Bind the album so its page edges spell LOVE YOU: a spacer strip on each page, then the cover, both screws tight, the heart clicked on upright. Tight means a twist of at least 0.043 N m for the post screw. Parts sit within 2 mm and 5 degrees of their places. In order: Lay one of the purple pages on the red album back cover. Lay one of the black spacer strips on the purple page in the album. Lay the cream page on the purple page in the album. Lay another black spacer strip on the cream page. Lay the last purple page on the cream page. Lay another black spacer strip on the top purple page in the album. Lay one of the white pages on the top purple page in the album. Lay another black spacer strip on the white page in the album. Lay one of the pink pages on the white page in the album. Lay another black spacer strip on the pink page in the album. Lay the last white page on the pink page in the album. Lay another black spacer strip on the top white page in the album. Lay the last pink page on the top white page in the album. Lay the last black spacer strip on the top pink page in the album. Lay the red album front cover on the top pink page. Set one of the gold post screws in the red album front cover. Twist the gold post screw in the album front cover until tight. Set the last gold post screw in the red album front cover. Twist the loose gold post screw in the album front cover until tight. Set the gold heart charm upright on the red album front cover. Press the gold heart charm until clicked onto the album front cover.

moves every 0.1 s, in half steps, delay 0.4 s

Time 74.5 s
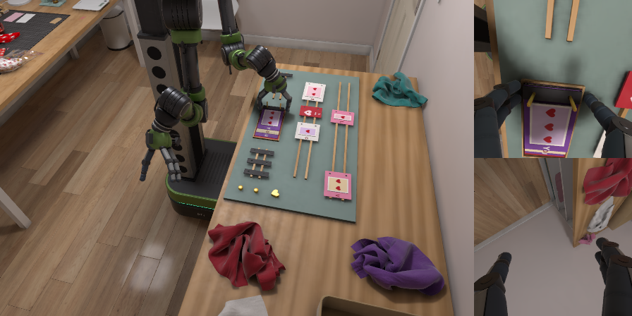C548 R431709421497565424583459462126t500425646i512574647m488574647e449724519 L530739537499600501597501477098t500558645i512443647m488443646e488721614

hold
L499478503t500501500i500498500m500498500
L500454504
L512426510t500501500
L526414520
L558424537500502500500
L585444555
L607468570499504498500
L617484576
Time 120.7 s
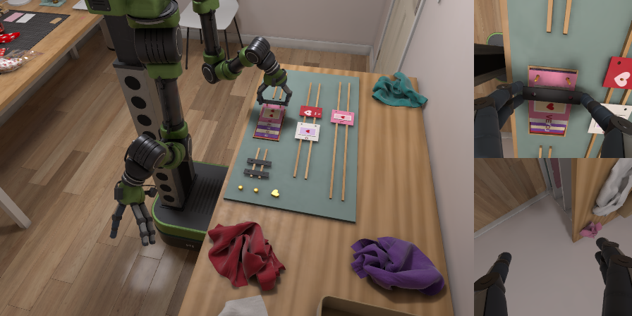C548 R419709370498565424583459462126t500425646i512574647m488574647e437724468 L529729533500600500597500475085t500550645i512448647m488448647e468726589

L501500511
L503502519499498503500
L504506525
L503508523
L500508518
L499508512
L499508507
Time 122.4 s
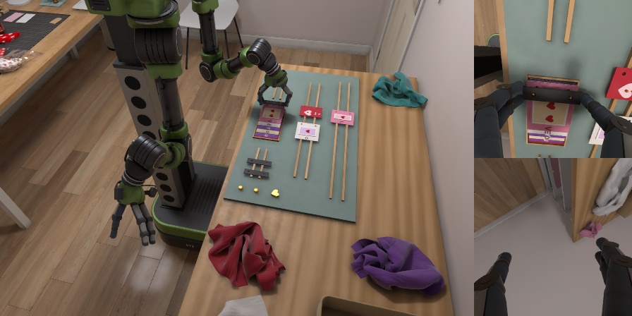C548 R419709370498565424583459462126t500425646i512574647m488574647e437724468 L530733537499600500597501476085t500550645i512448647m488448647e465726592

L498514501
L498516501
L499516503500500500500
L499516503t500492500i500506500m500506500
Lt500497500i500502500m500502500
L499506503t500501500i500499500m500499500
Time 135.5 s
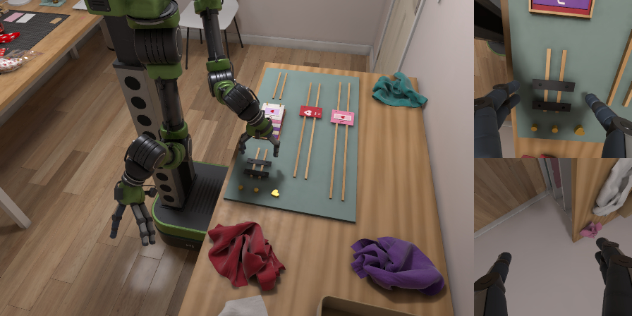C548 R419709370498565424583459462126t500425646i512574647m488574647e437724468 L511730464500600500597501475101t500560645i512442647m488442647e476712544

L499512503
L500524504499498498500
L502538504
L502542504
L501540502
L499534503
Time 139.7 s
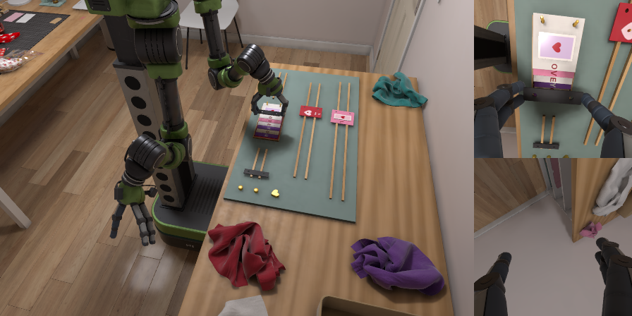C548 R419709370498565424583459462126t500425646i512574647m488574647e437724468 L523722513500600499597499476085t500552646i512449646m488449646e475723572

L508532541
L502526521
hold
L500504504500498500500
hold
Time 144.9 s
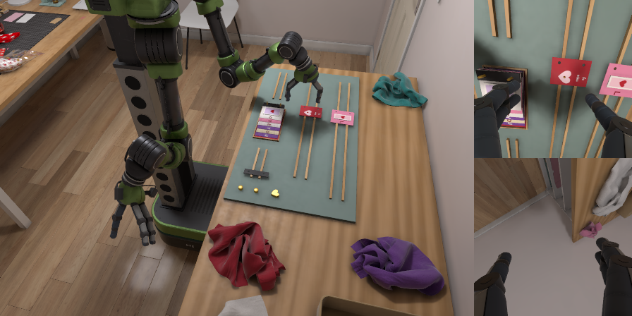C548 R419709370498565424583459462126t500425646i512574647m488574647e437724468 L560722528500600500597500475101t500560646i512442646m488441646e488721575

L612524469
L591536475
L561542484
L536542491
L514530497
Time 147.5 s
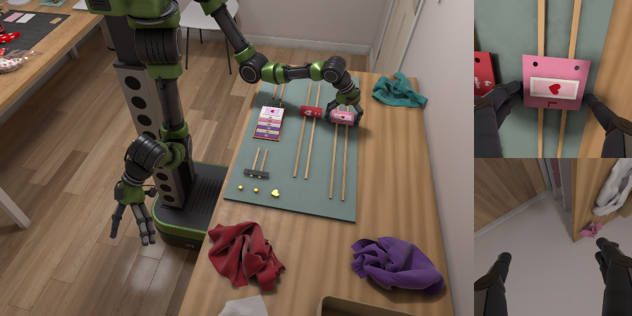C548 R419709370498565424583459462126t500425646i512574647m488574647e437724468 L598742517500600500596500472095t500556646i512444646m488444646e510710565

Lt500491500i500506501m500508501
Lt500490500i500507501m500509501
hold
Lt500490500i500509500m500511500
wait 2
L501486502
L498470501
L494442501
L483420502
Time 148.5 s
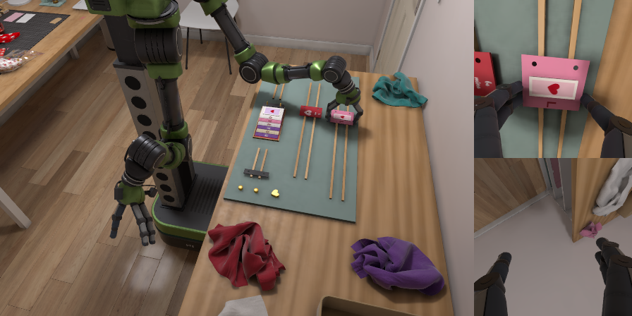C548 R419709370498565424583459462126t500425646i512574647m488574647e437724468 L598742517500600500596500472085t500550645i512448646m488448646e510710565

L457408504
L429410507500498500500
L399434510
L378460512
L364482512
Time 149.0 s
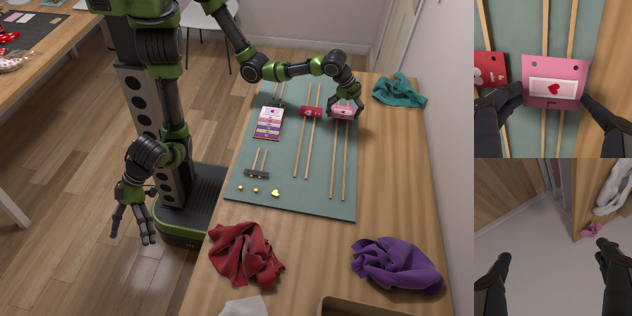C548 R419709370498565424583459462126t500425646i512574647m488574647e437724468 L597733517500600500596500472085t500550645i512448646m488448646e511709565

L360494512501498502500
L357498511
L357500511
L357502511502498504500
L357502511
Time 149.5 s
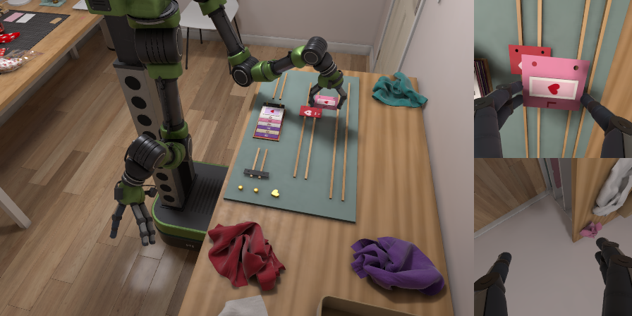C548 R419709370498565424583459462126t500425646i512574647m488574647e437724468 L576722519501600500596499472085t500550645i512448646m488448646e502714566

L362504511
L366508511
L383518509
L403528508501498502500
L434534507
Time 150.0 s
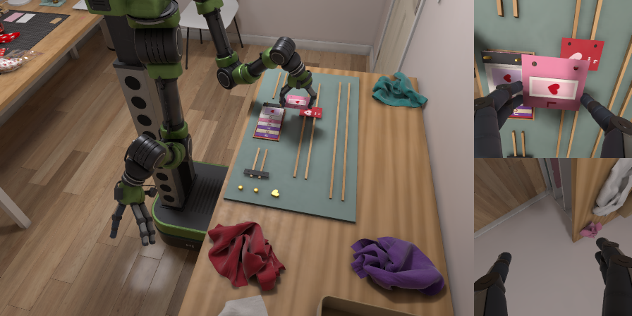C548 R419709370498565424583459462126t500425646i512574647m488574647e437724468 L548722520500600501597500474085t500550645i512448646m488448646e486721572

L460536505
L481526503
hold
hold
hold
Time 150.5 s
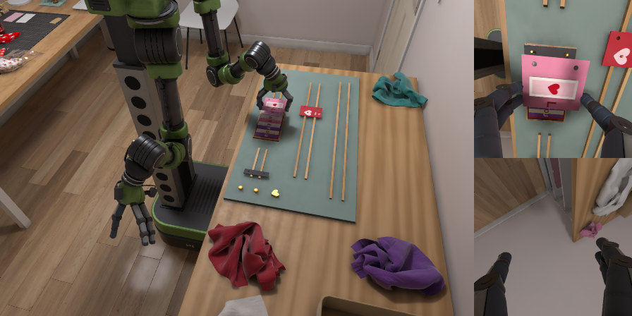C548 R419709370498565424583459462126t500425646i512574647m488574647e437724468 L528727522500600501597501475085t500550645i512448646m488448646e473725580

hold
L500500513498500501500
L502502521
L503502528
L504502525500498500500
L501504520
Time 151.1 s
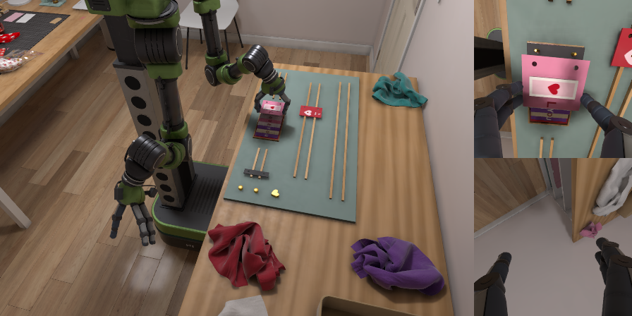C548 R419709370498565424583459462126t500425646i512574647m488574647e437724468 L526730522499600501597501475085t500550645i512448646m488448646e471725583

L499506512
L499508507
L500508504
L499510503
L499510503
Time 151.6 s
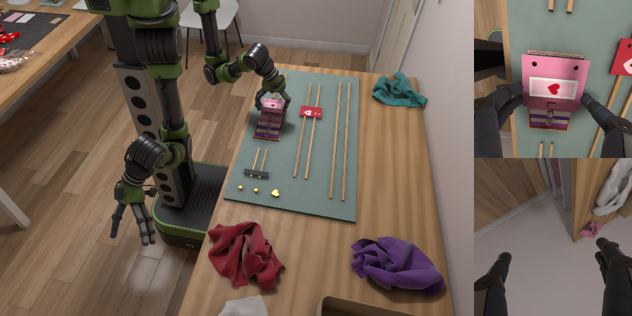C548 R419709370498565424583459462126t500425646i512574647m488574647e437724468 L527730526499600501597501475085t500550645i512448646m488448646e470726585

hold
hold
hold
hold
L499504503
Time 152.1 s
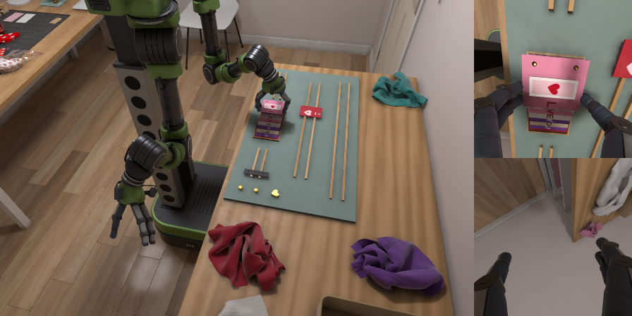C548 R419709370498565424583459462126t500425646i512574647m488574647e437724468 L527732526499600501597501476085t500550645i512448646m488448646e469726587

L499508503
L499512503
L497512504t500493500i500506500m500507500
Lt500498500i500502500m500502500
L499504503t500501500i500499500m500499500
Lt500502500i500498500m500498500
Lt500503500i500496500m500497500
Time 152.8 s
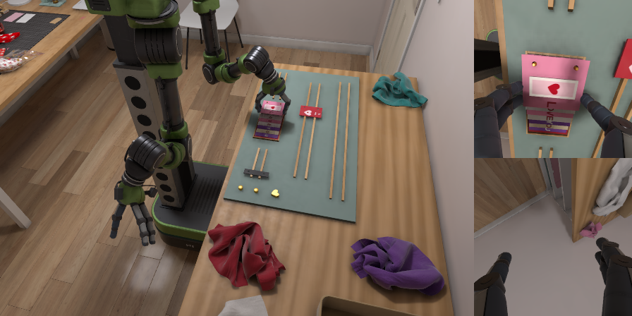C548 R419709370498565424583459462126t500425646i512574647m488574647e437724468 L527734526499600501597501476085t500550645i512448646m488448646e469726588

Lt500504500i500495500m500496500
Lt500506500i500496500m500496500
Lt500504500i500499500m500498500
hold
hold
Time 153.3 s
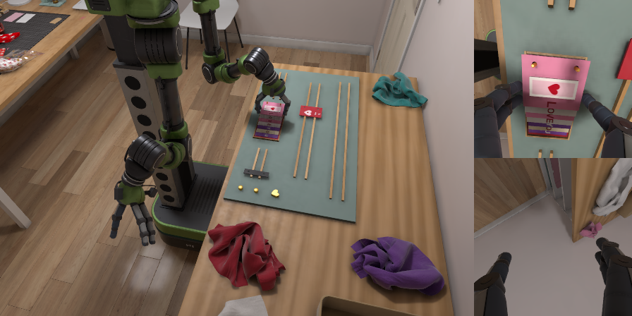C548 R419709370498565424583459462126t500425646i512574647m488574647e437724468 L527735526499600501597501476090t500553645i512446646m488446646e468726588

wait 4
L496480502t500502500i500499500m500499500
L496460497
L493438477
L487430453
L479440421
L471460396
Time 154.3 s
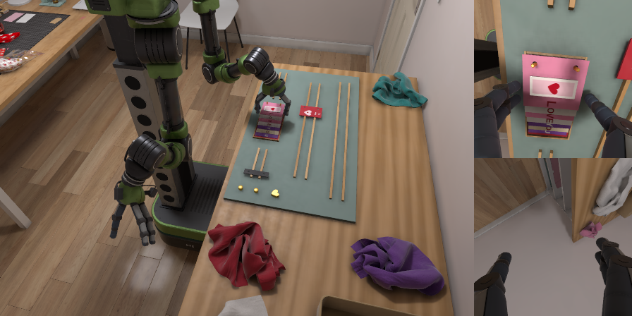C548 R419709370498565424583459462126t500425646i512574647m488574647e437724468 L527735526499600501597501476098t500558645i512443646m488443646e468726588

L466478378
L462490371
L463494368497500499500
L463498368
L463498368
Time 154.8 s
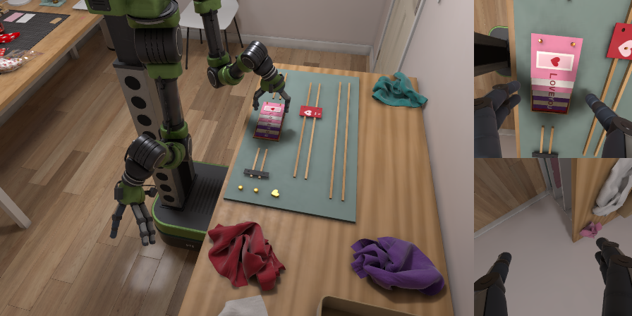C548 R419709370498565424583459462126t500425646i512574647m488574647e437724468 L525723515499600501597501476100t500560645i512442646m488442646e475724575

L463498368
L463498368
L464500370
L466506373
L467514380
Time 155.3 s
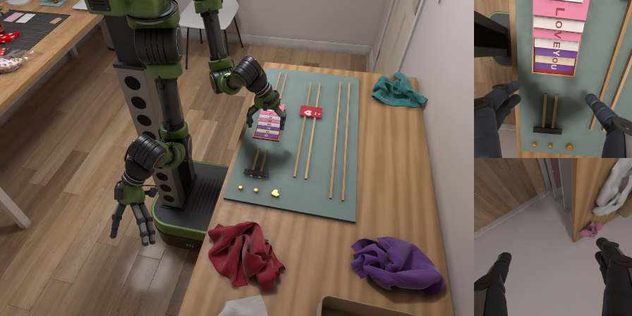C548 R419709370498565424583459462126t500425646i512574647m488574647e437724468 L518722489499600501597501476100t500560645i512442646m488442646e477718557

L472526398
L476536418497502499500
L484540447
L490538472
L494526489
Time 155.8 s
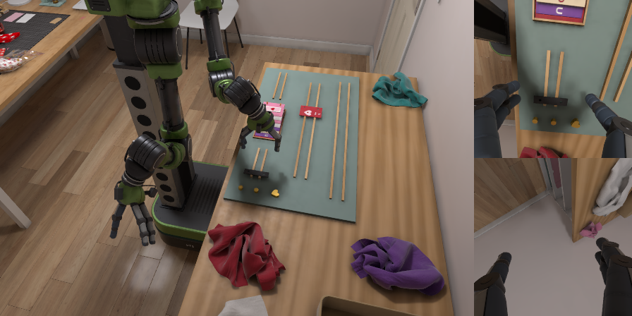C548 R419709370498565424583459462126t500425646i512574647m488574647e437724468 L511723462499600501597501476100t500560645i512442646m488442646e477709540

hold
hold
L498500501
hold
hold
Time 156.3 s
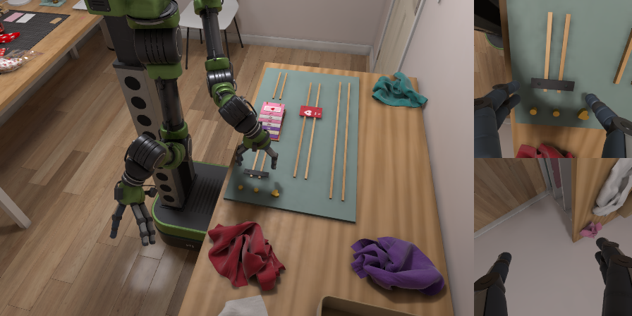C548 R419709370498565424583459462126t500425646i512574647m488574647e437724468 L508730451500600500597501475100t500560645i512442646m488442646e476705535

L499512503
L499526503
L500538504499498498500
L500542504
L497542504
L497536504
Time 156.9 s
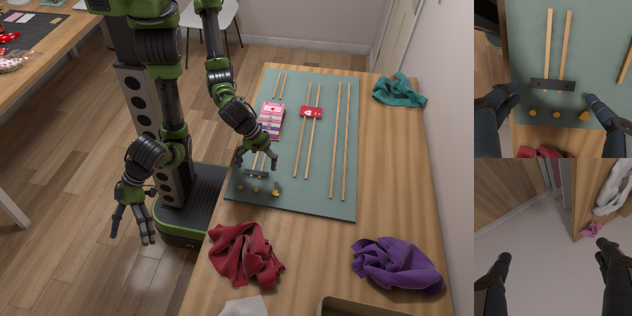C548 R419709370498565424583459462126t500425646i512574647m488574647e437724468 L508731450500600500597500475100t500560645i512442646m488442646e476705535

L496526502
L499516503
L499508503
hold
L499500503
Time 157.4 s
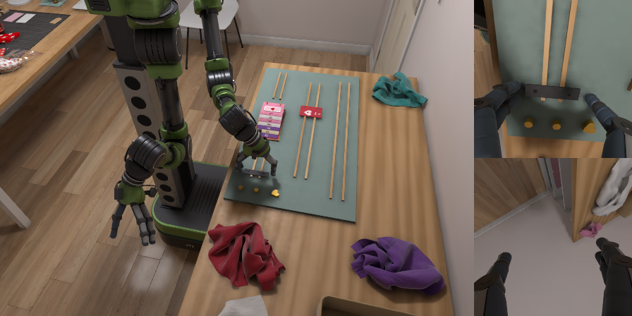C548 R419709370498565424583459462126t500425646i512574647m488574647e437724468 L508740451500600500597500476100t500560645i512442646m488442646e475707537

Lt500495500i500506500m500505500
Lt500494500m500506500
Lt500494500i500506500m500506500
Lt500494501i500507501m500507501
Lt500498501i500503501m500503501
Lt500495501i500506501m500505501
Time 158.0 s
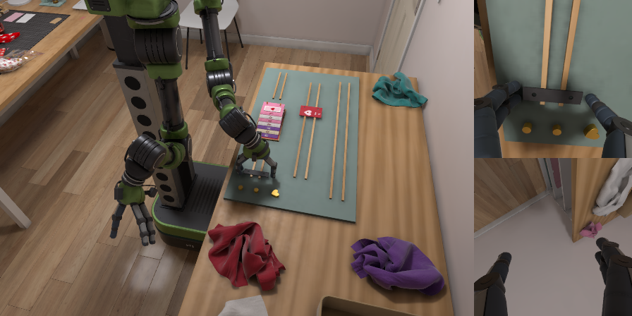C548 R419709370498565424583459462126t500425646i512574647m488574647e437724468 L508742451500600500597500476099t500559645i512443646m488443646e475707538

Lt500491500i500508501m500508501
Lt500490499i500509500m500509500
Lt500491500
Lm500509500
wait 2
L499486503
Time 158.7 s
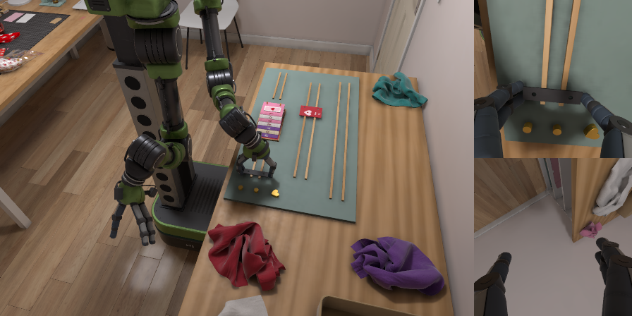C548 R419709370498565424583459462126t500425646i512574647m488574647e437724468 L508742451500600500597500476086t500551646i512448647m488448647e475707538

L499468503
L499440507
L502416517
L509406543
L517410572
L524436603
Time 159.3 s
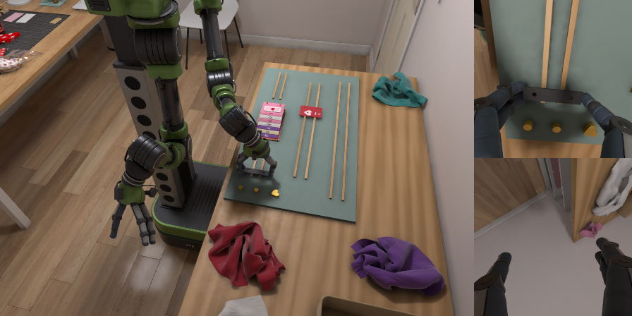C548 R419709370498565424583459462126t500425646i512574647m488574647e437725468 L508739451500600500597500476085t500552645i512449646m488449646e475707537

L529460625
L532484636
L532494641
L533498643
L533500643
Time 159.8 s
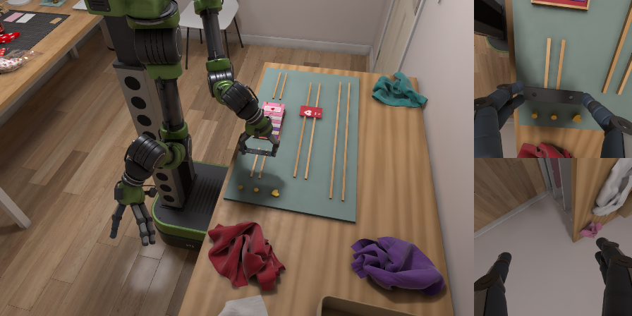C548 R419709370498565424583459462126t500425646i512574647m488574647e437724468 L511723462500600499597499476085t500552645i512449646m488449646e476708539

L533500643
L532500641503498501500
L532500641
L532500641
L533502638
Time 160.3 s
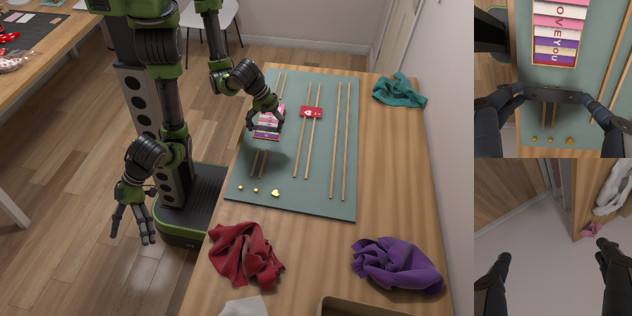C548 R419709370498565424583459462126t500425646i512574647m488574647e437724468 L518722490500600499597499476085t500552645i512449646m488449646e477718557

L532506632
L527516617
L522526599
L515532569
L508534541
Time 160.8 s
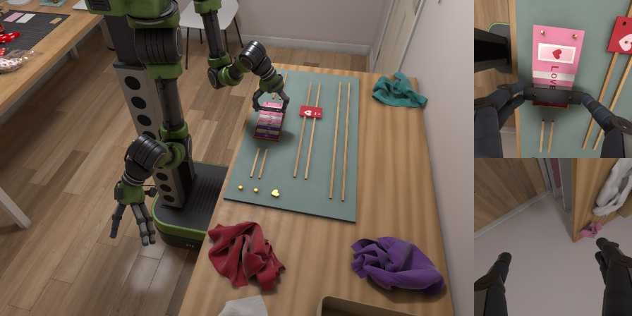C548 R419709370498565424583459462126t500425646i512574647m488574647e437724468 L525722517500600500597500477085t500552645i512449646m488449646e475724575

L504526521
hold
hold
hold
hold
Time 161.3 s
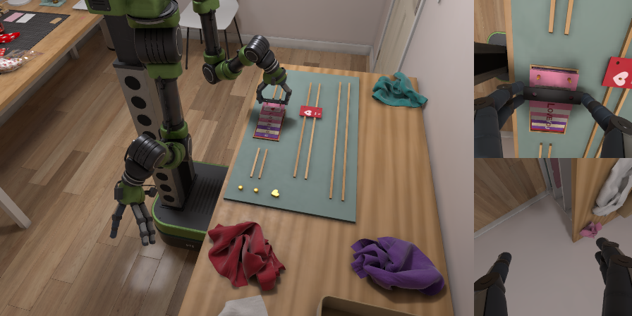C548 R419709370498565424583459462126t500425646i512574647m488574647e437724468 L529728533500600500597500477085t500552645i512449646m488449646e469726588

L500500509
L501502515
L502504521
L502506521
L501508515
L500508509
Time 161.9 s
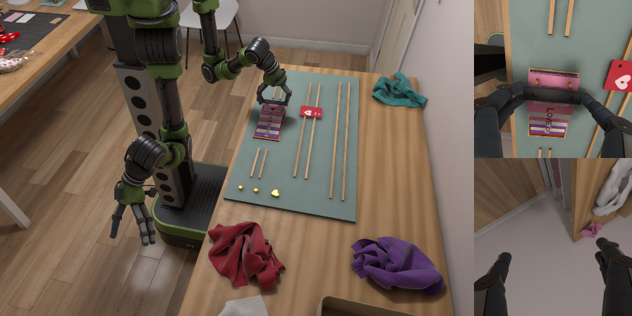C548 R419709370498565424583459462126t500425646i512574647m488574647e437724468 L529729534500600500597500477085t500552645i512449646m488449646e467726590

L500508504
L499510503
L499510503
L499510503
L499508503
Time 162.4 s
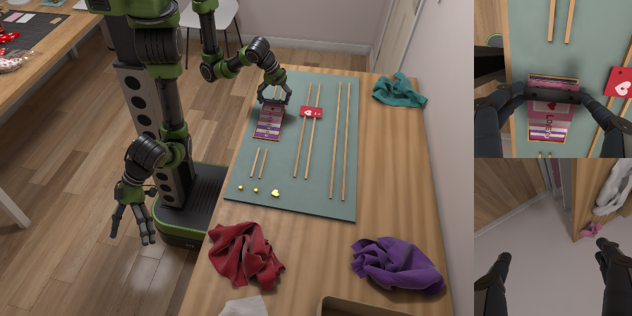C548 R419709370498565424583459462126t500425646i512574647m488574647e437724468 L529731537500600500597500477085t500552645i512449646m488449646e466726592

hold
hold
hold
hold
L499504503
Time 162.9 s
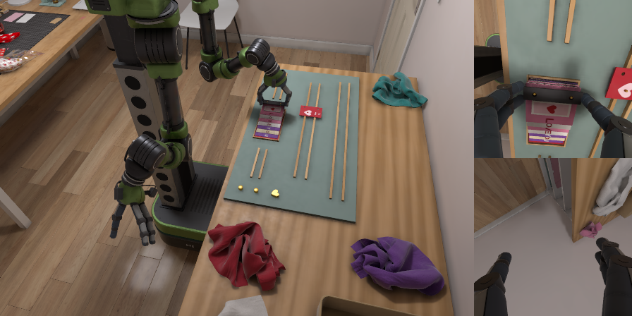C548 R419709370498565424583459462126t500425646i512574647m488574647e437724468 L530733537500600500597500477085t500552645i512449646m488449646e465726593

L499510503t500493500i500506500m500506500
L499510503t500498500i500502500m500502500
Lt500501500i500499500m500499500
L498502501t500502500i500498500m500498500
Lt500503500i500496500m500497500
Lt500504500i500496500m500496500
L499500503t500504500i500496500m500496500
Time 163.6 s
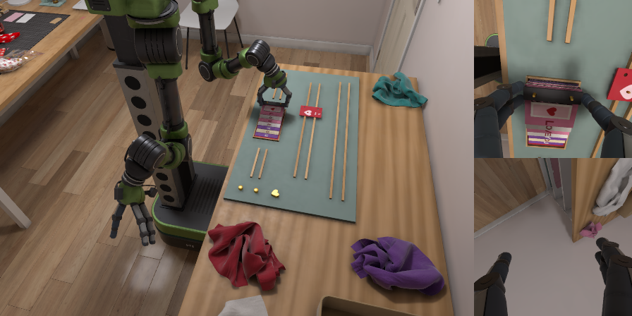C548 R419709370498565424583459462126t500425646i512574647m488574647e437724468 L530734537500600500597500477086t500552645i512449646m488449646e464726594

hold
hold
hold
hold
hold
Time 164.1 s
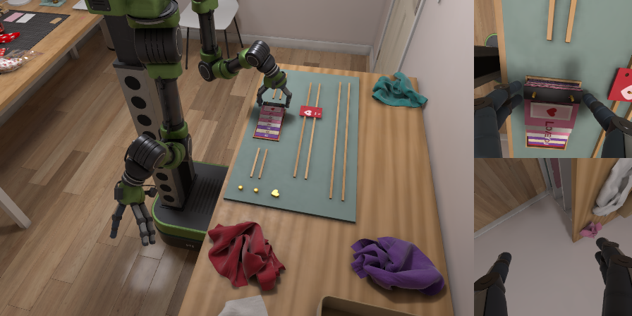C548 R419709370498565424583459462126t500425646i512574647m488574647e437724468 L530734537500600500597500477096t500557645i512444646m488444646e464726594

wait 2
L499478503t500502500i500498500m500498500
L505456502
L531440495
L563438487
L598454481
L622472475
L635492473499502498500
L635504473
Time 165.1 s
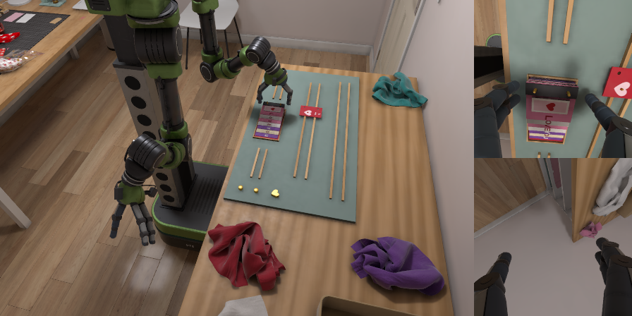C548 R419708371498565424583459462126t500425646i512574647m488574647e437724468 L531729537500600500597500477100t500559645i512442646m488442646e467726591

L619518477
L598528481
L566536488
L539538493
L517528498
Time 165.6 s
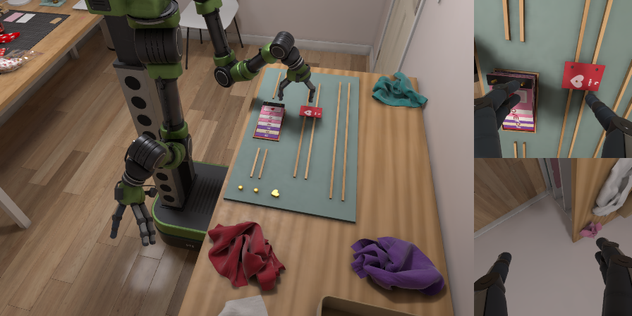C548 R419709370498565424583459462126t500425646i512574647m488574647e437724468 L554724532500600500597500476101t500559645i512442646m488442646e484723577

hold
L501506502
hold
hold
hold
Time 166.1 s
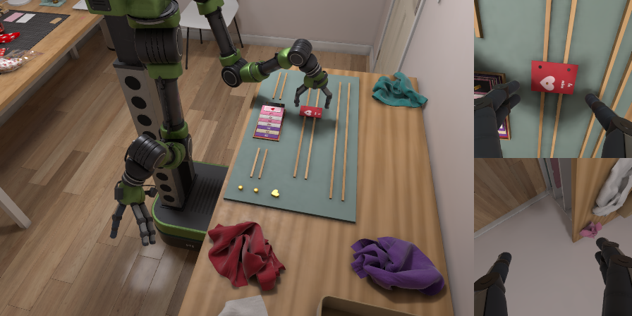C548 R419709370498565424583459462126t500425646i512574647m488574647e437724468 L568730529500600500597500476101t500559645i512442646m488442646e491721575

L496512502500502500500
L496526502
L495538503
L495542503
L496540502
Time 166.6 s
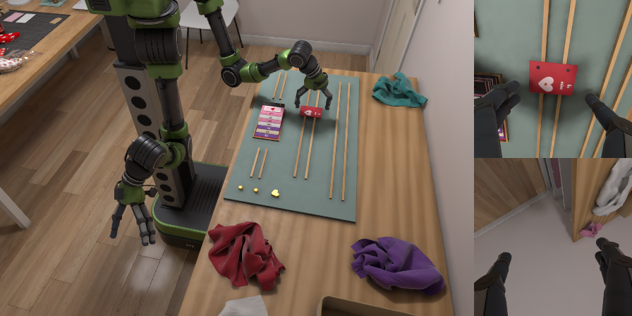C548 R419709370498565424583459462126t500425646i512574647m488574647e437724468 L568731528500600500597500476101t500559645i512442646m488442646e490721575

L496534502
L498526501
L499518503
hold
hold
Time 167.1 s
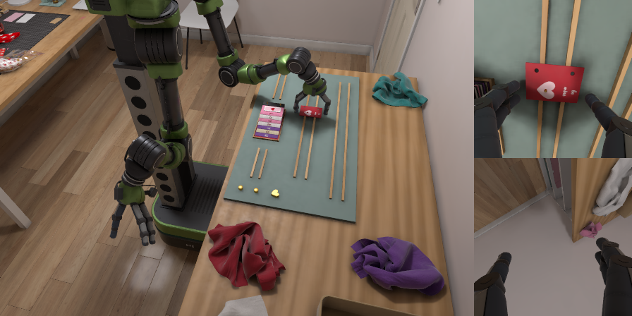C548 R419709370498565424583459462126t500425646i512574647m488574647e437724468 L568739528500600500597500475101t500559645i512442646m488442646e488722577

hold
Lt500491500i500506500m500506500
Lt500490500
Lt500495500i500506500
L498500501t500496500i500506500m500506500
Li500506500m500506500
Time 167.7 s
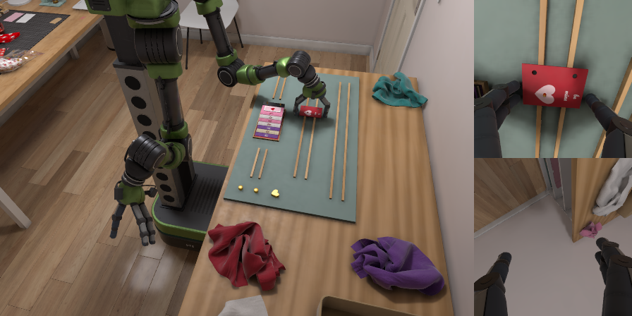C548 R419709370498565424583459462126t500425646i512574647m488574647e437724468 L568742528500600500597500475101t500559645i512441646m488442646e486722578

Lt500499500i500502501m500502501
Lt500495500i500504501m500503501
Lt500491500i500506501m500506501
Lt500489500i500508500m500507500
Lt500491500m500508500
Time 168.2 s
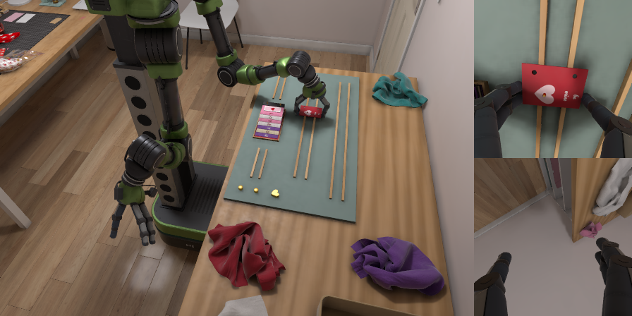C548 R419709370498565424583459462126t500425646i512574647m488574647e437724468 L567742528500600500597500475087t500552645i512447646m488447646e486722578

Lt500490500i500510500m500509500
hold
Li500509501
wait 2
L499486503
L497468504
L492440502
L482418500500500500500
L453412497
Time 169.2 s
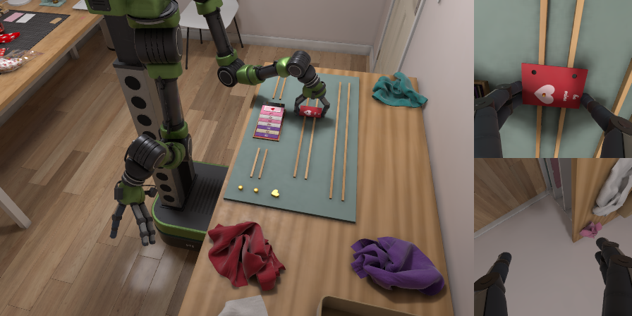C548 R419709370498565424583459462126t500425646i512574647m488574647e437724468 L567742528500600500597500475085t500550645i512448646m488447646e486722578

L423418495
L390442492
L371466490
L364488489
L365500491
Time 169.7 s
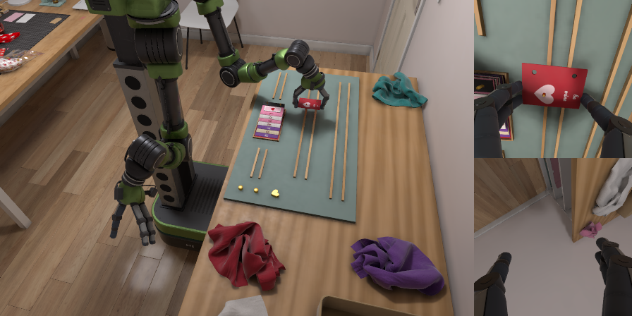C548 R419709370498565424583459462126t500425646i512574647m488574647e437724468 L564729528500600500597500475085t500550645i512448647m488448646e489721576

L378512491501498502500
L399520492
L430530496
L456532498
L478524500
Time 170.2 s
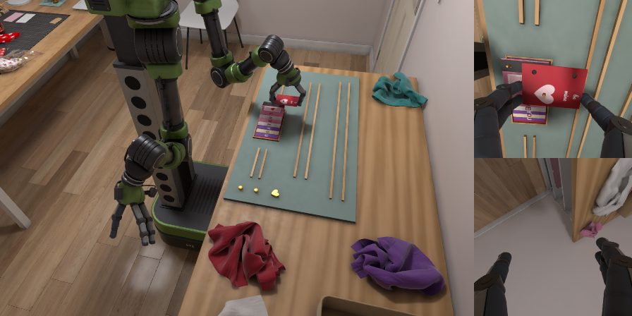C548 R419709370498565424583459462126t500425646i512574647m488574647e437724468 L539724526501600500597499475085t500550645i512448647m488448646e479724578

hold
L496504502
hold
hold
hold
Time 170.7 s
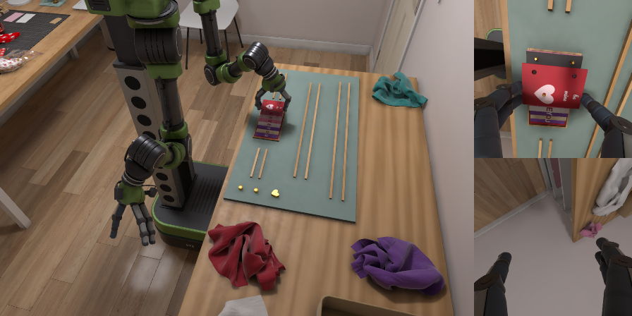C548 R419709370498565424583459462126t500425646i512574647m488574647e437724468 L527729525500600501597500476085t500550645i512448647m488448646e471726584

L499500512501500502500
L501502520503500501500
L504504525
L504504525503500501500
L504506521
L502506512
L501508506
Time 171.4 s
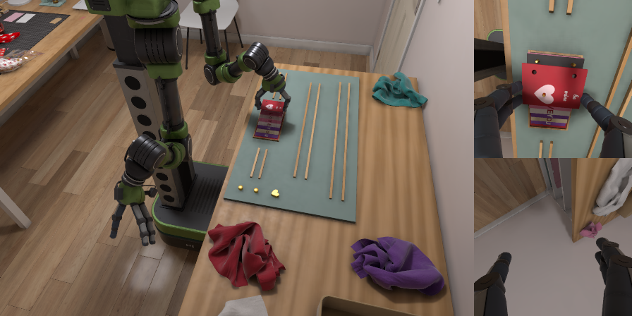C548 R419709370498565424583459462126t500425646i512574647m488574647e437724468 L527730526499600501597501476085t500550645i512448647m488448646e470726585

L500508504
L499510503
L499510503
hold
hold
